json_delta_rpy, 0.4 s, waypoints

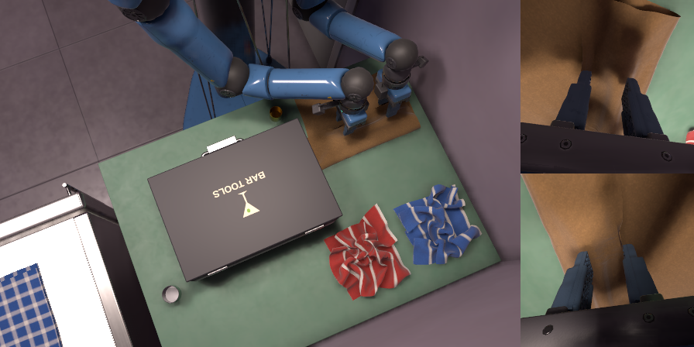R 357 171 61, 11 0 -99, -99 -2 -11, 35. L 353 303 61, 23 0 -97, 97 2 23, 36. Base. Camera 674 -210 1339, -21 8 -97, 37 93 0

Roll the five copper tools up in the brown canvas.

{"right": {"position": {"x": 32.4, "y": 0.6, "z": 6.1}, "rotation": {"roll": 0.1, "pitch": 1.6, "yaw": 0.0}, "grip": 0.92}, "left": {"position": {"x": 32.7, "y": 0.3, "z": 4.8}, "grip": 0.91}, "base": {"forward": -0.1, "left": 0.0, "turn_left": 0.0}}
